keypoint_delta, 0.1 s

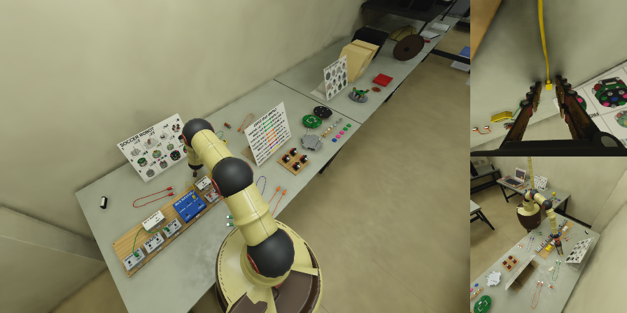R -268 1057 757, -18 78 60, -98 -18 -6, 31. Base. Camera 1084, 0 80 60, 100 0 0

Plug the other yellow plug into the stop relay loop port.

R500499500470494498531505502 B500500500
